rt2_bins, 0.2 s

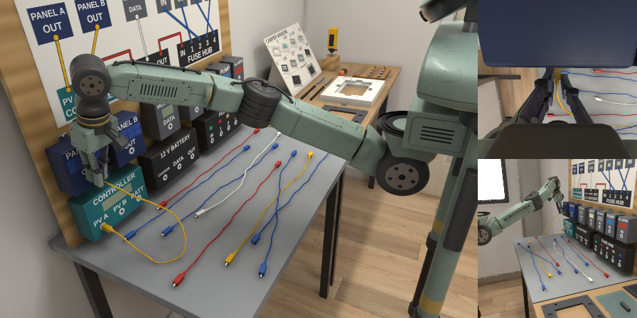R 826 356 212, 26 0 -97, 0 -100 0, 12. Base. Camera 174 795 648, 45 -73 -51, -87 -49 -6

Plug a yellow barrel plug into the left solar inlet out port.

0 128 128 128 128 128 128 204 128 128 128
